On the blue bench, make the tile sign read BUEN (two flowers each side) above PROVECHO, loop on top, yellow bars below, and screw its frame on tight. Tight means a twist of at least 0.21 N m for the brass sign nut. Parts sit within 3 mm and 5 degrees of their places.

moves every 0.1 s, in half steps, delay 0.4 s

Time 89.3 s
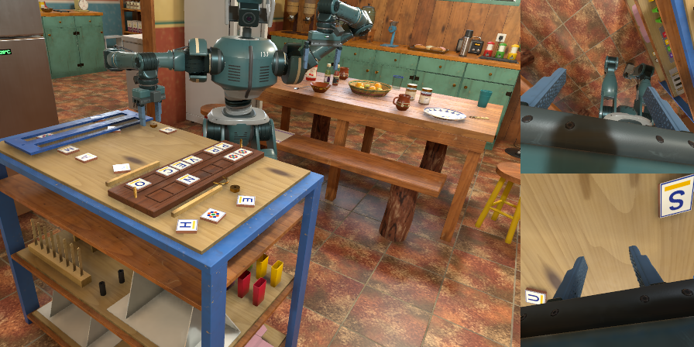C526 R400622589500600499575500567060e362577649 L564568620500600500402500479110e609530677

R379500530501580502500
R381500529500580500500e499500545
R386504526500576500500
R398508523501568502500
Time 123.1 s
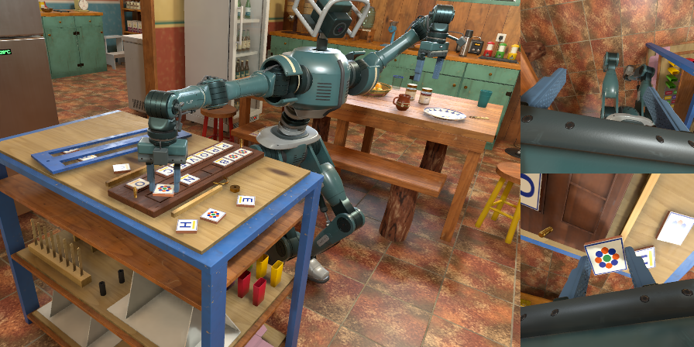C526 R461623456498600500600502508049e481578528 L665568602500600500422500438110e679530673

hold
hold
hold
hold
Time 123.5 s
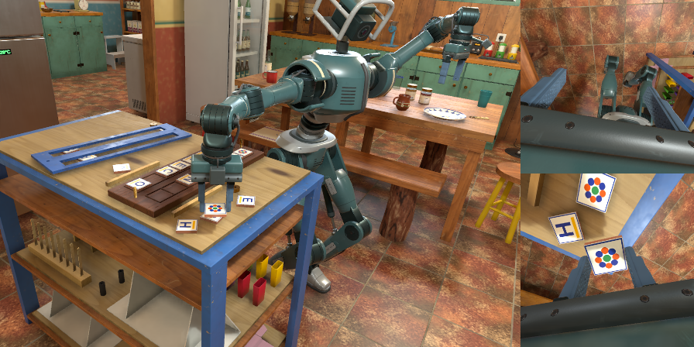C526 R487623441498600500599502515049e502578515 L680568601500600500426500432110e689531673

hold
hold
hold
R496500506500502500500
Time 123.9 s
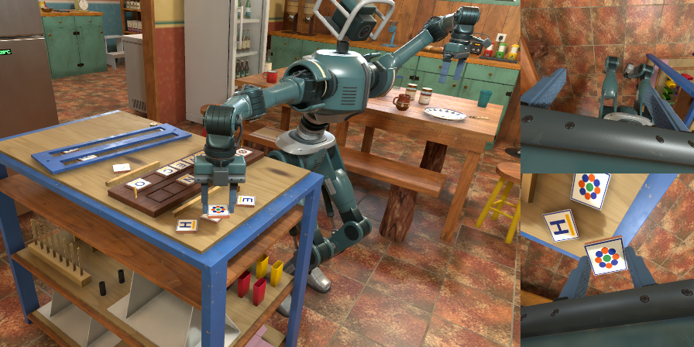C526 R486623442498600500599502515049e501578515 L679568601500600500426500432110e689530674

R488500517500508500500
R468500540500518500500
R448500563501528497500
R431500587501540497500
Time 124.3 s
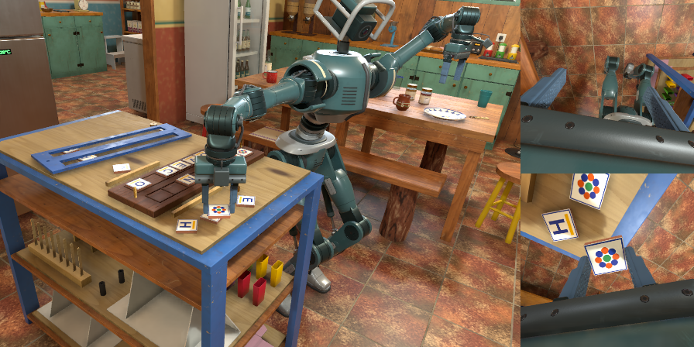C526 R486623443498600500599502513049e500578516 L679568601500600500426500432110e689530674

R420500605501548497500
R414500612501550497500e428474613
R412500613501550497500e442488606
R421504603501546497500e457494596
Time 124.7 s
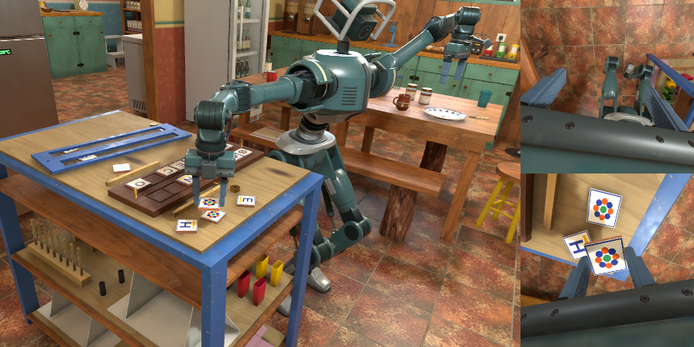C526 R476623455498600500600502493049e485575529 L679568601500600500426500432110e689530674

R433510586500540500500e471494578
R452524561500528500500
R473536535502516499500
R487532515
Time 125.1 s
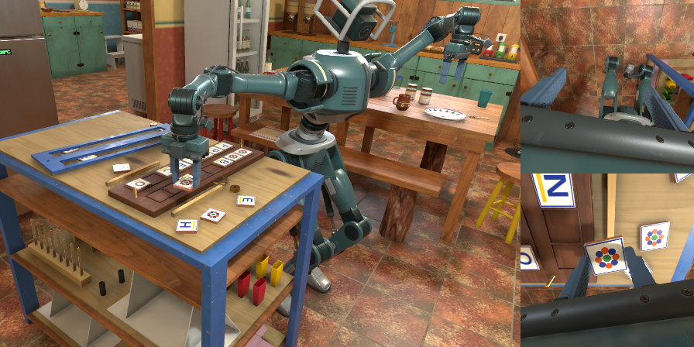C526 R458623479500600500591500458049e472571553 L679568601500600500426500432110e689530674

R495520504500502500500
R498508501
R500502500
hold
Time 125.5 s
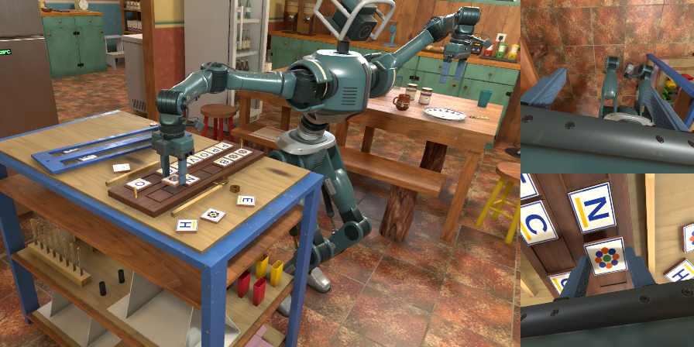C526 R451629489500600500584500445049e470572561 L679568601500600500426500432110e689531674

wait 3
R498500501
hold
R498498501
hold
hold
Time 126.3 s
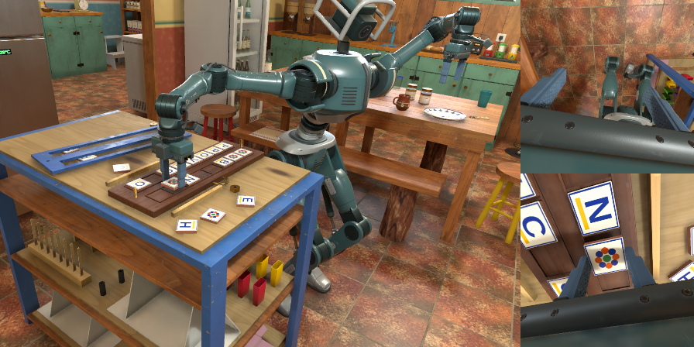C526 R450630489500600500584500445049e470572561 L679568601500600500426500432110e689530674

hold
R501502502501500502500
R502504504
R502508504
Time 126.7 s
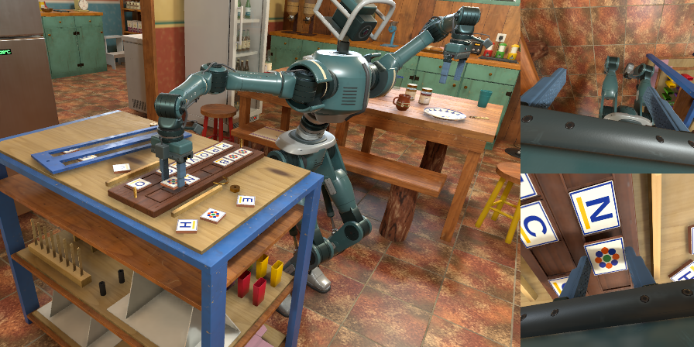C526 R450630489500600500583500445049e470572561 L679568601500600500426500432110e689530674

R504508503499500503500
R503508501
R500508500
R500508500
R500506500
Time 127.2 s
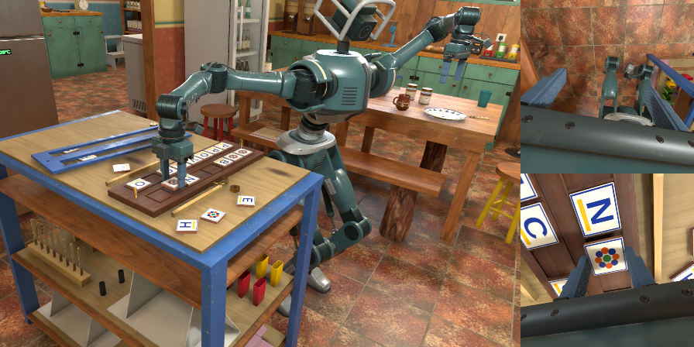C526 R450631489499600500583501445049e470572562 L679568601500600500426500432110e689530674

R500504500
hold
R500502500
hold
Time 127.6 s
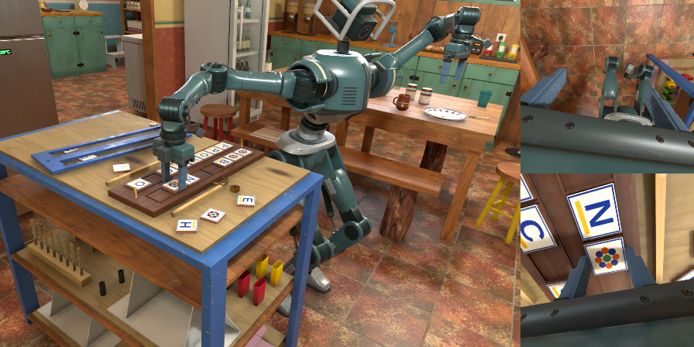C526 R451633490498600500583502445049e470572562 L679568601500600500426500432110e689530674

hold
R500500500500500500511
hold
hold
hold
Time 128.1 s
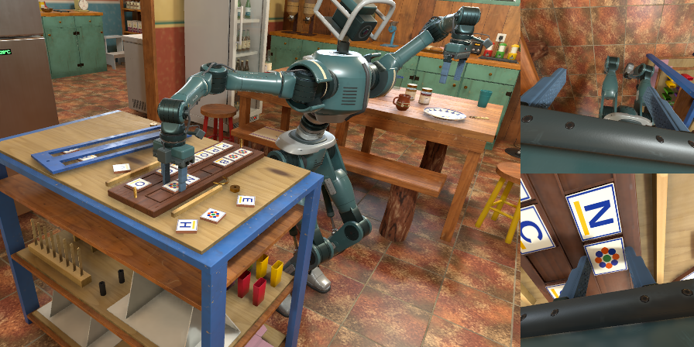C526 R451634490498600500583501445049e470572562 L679568601500600500426500432110e689530674

R498496501
R498486501
R505470497
R514450489502498499500e504494494
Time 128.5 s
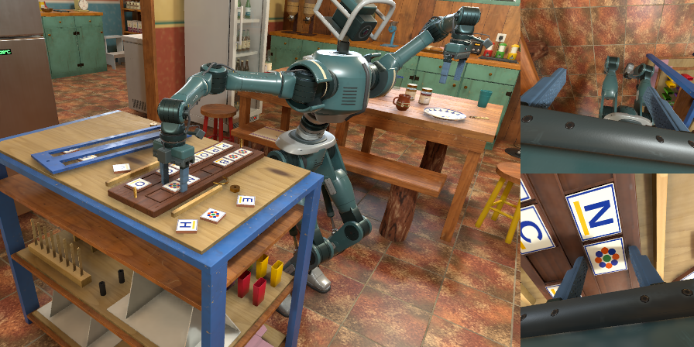C526 R451634490498600500583501445060e470572562 L679568601500600500426500432110e689530674

R532448474502494499506
R552466455499490498500
R571484439499488498500
R583494429499488498500
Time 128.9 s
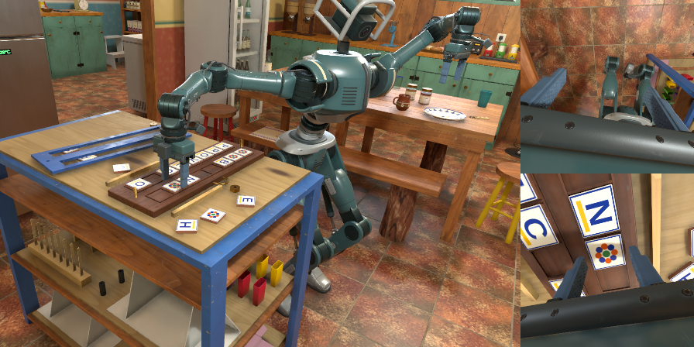C526 R453625488498600500584502446061e470571561 L679568601500600500426500432110e689530674

R585504428502488499500e528516433
R577514434502488499500
R560526449499490498500
R538542468
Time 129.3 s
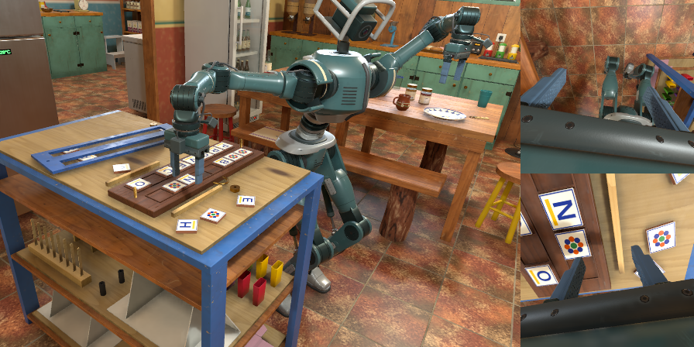C526 R468622474499600500589501454066e473570550 L679568601500600500426500432110e689530674

R519542484498498501500
R506530495
R500516500
R500506500
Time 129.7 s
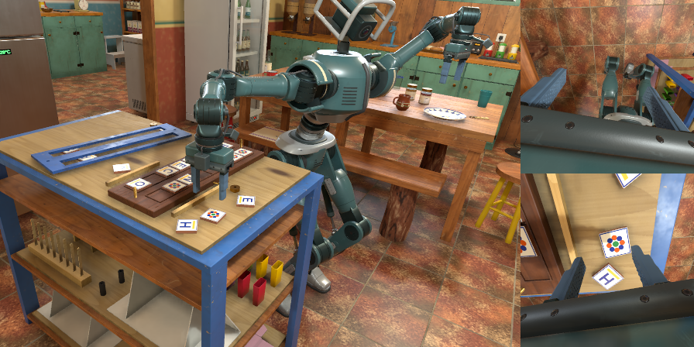C526 R480629464500600500591500459066e479573539 L679568601500600500426500432110e689530674

hold
hold
R500510500
R502520499
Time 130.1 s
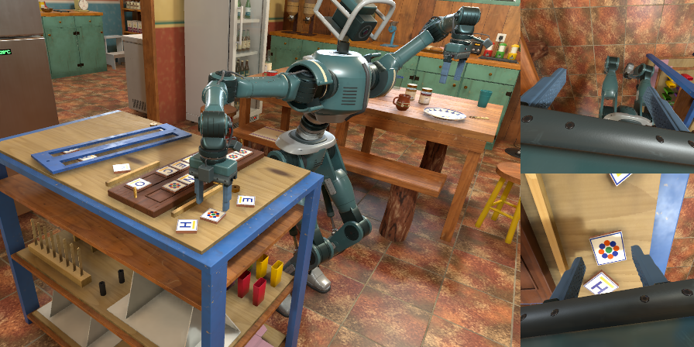C526 R480632464500600500591500459066e479573538 L679568601500600500426500432110e689530674

R501526497
R501526497
R502522499500498500500
R502514499500498500474
hold
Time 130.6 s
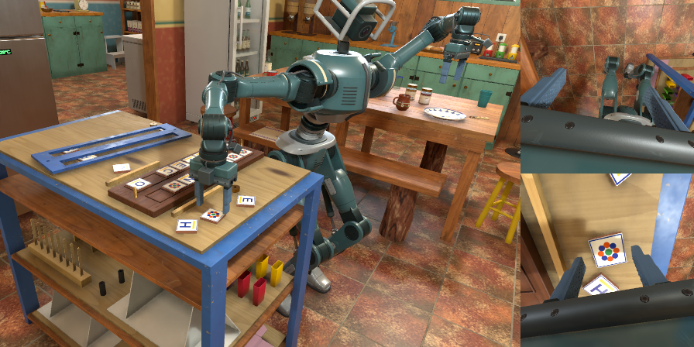C526 R480635464500600500591500459066e479574538 L679568601500600500426500432110e689530674

hold
hold
hold
hold
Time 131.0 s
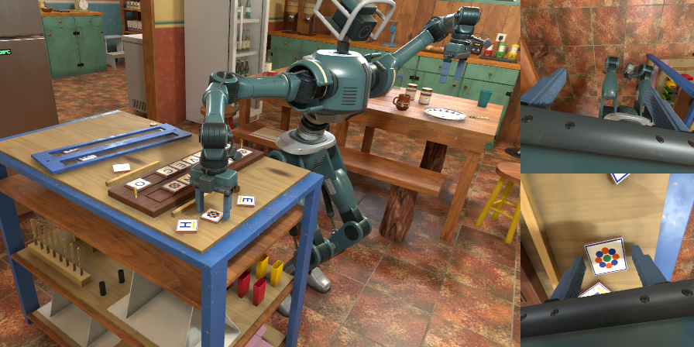C526 R481639463500600500592500460057e480574537 L679568601500600500426500432110e689530674

R500498500
R500490500
R498476501
R489454505500502500500
R474436510500504500500
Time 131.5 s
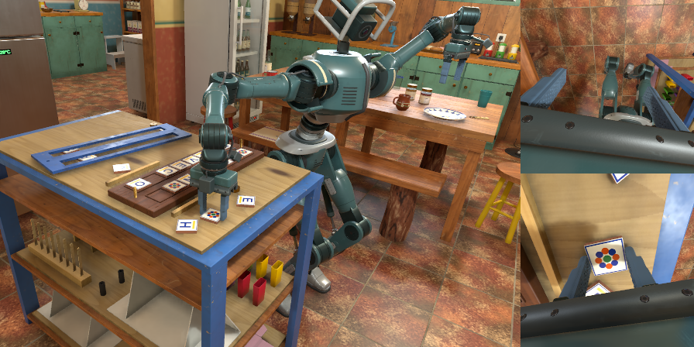C526 R481639463499600500592500460049e480574537 L679568601500600500426500432110e689530674

R448434521500506500500e487498524
R422446531500510500500
R403470538500512500500
R393490540501514502500
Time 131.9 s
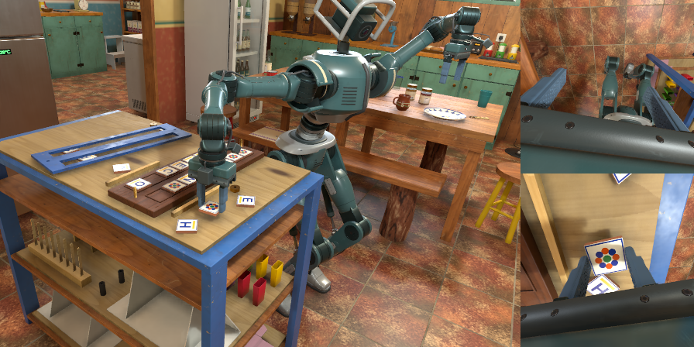C526 R478630464499600500591500459049e479573539 L679568601500600500426500432110e689530674

R397502539501514502500
R412510534500512500500
R440524522500508500500
R466536512e499516498
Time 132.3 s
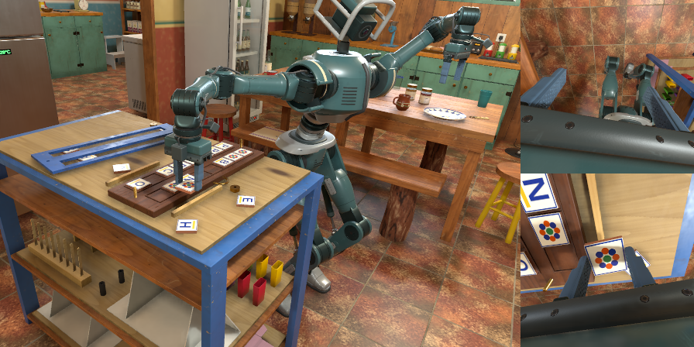C526 R458622473499600500587501451049e475571545 L679568601500600500426500432110e689530674

R485532505
R496520502
R500508500
hold
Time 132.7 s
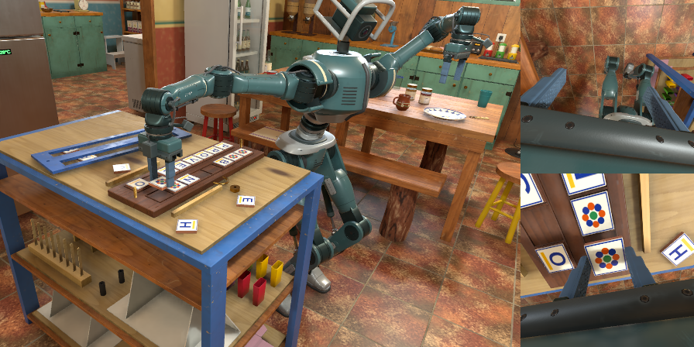C526 R444627478500600500584500445049e475573546 L679568601500600499426500432110e689531674

hold
R500506500500502500500
R500512500
R500512500
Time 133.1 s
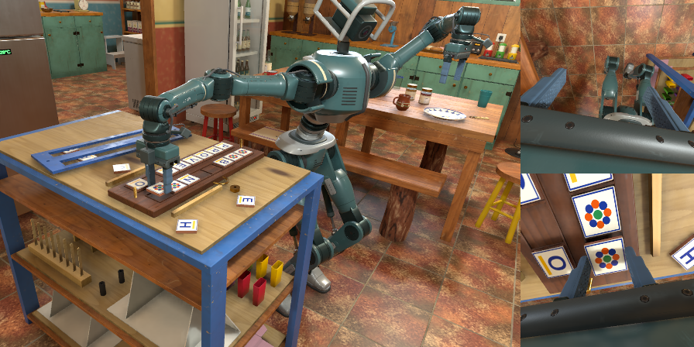C526 R443630478499600500584501445049e475573546 L679568601500600500426500432110e689531674

R500510500
R502510499
R502508499
R500506500
R500504500
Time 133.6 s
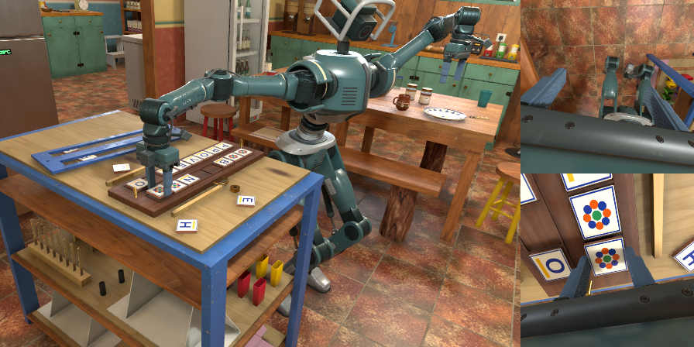C526 R443632478499600500583501445049e475574546 L679568601500600500426500432110e689531674

hold
hold
R500502500500500500511
hold
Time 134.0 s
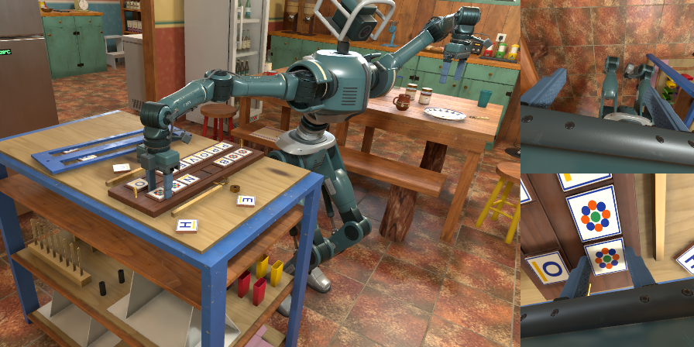C526 R443634478499600500583501445049e475574546 L679568601500600500426500432110e689531674

hold
hold
R498496501
R498488501
R500470500500504500500
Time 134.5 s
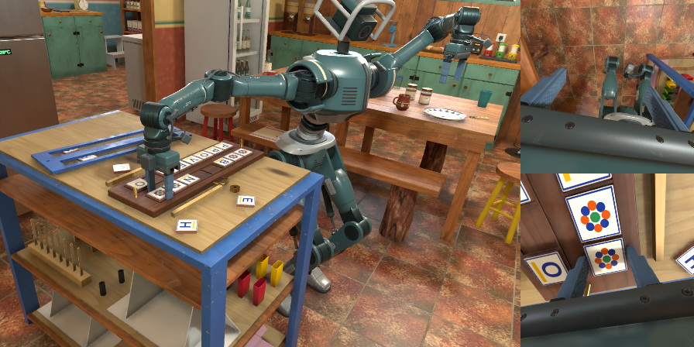C526 R443634478500600500583500445060e475574546 L679568601500600500426500432110e689531674

R503448496500512500500
R508448489500526500506
R515464481502546499500
R521482474502562499500
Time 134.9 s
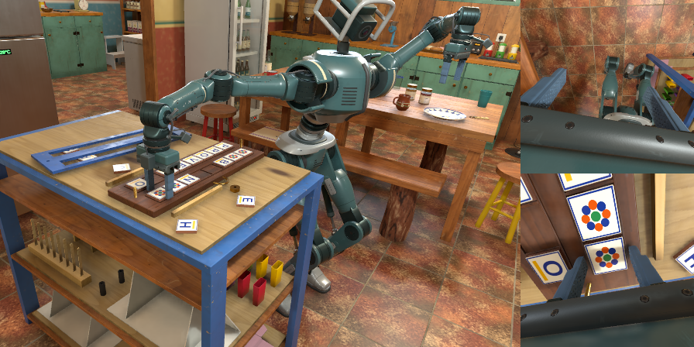C526 R443630478499600500583501444060e475573546 L679568601500600500426500432110e689531673

R525494470500572500500e512508474
R527500469500578500500
R527502469499580498500
R525502468502580499500
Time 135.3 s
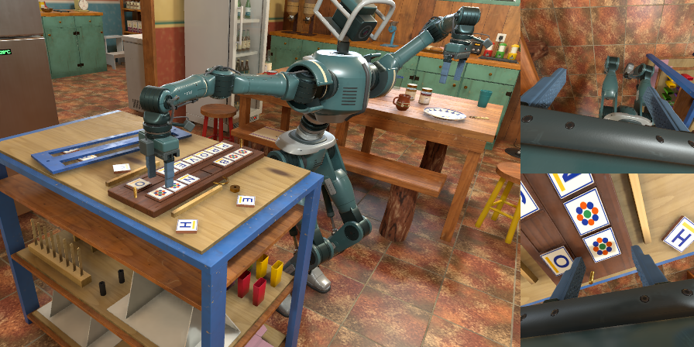C526 R446622475500600501565501424066e477571542 L679568601500600500426500432110e689531674

R525500468502580499500
R526500467500582500500
R525500470500582500500
R527500469500580500500
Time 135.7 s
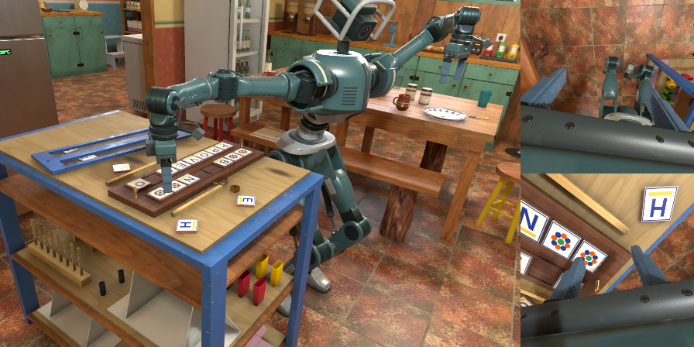C526 R452622468500600500504500400066e481573536 L679568601500600500426500432110e689531674

R526500467500580500500
R526500467500580500500
R525500468502580499500
R524504471500576500500
